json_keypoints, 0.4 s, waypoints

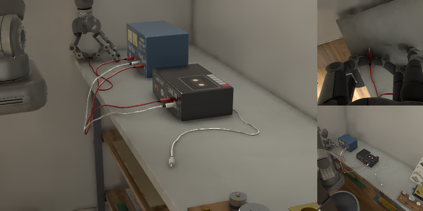R 430 574 10, 6 7 -100, 93 -36 3, 4, tips 0 -16 157, 30 107 170, 0 12 159, -30 111 168. Base. Camera -21 -1443 571, 32 88 -35, 94 -35 -1
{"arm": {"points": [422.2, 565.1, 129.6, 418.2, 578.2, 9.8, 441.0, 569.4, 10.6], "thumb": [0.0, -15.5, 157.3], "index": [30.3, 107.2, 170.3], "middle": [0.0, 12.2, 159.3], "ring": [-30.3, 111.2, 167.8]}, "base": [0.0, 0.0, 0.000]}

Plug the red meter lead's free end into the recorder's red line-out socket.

{"arm": {"points": [425.1, 569.8, 212.0, 423.8, 582.3, 92.2, 441.2, 572.4, 92.7], "thumb": [0.0, -6.1, 152.0], "index": [30.3, 98.3, 175.1], "middle": [0.0, -2.0, 151.8], "ring": [-30.3, 107.4, 171.0]}, "base": [-0.1, 0.0, 0.000]}
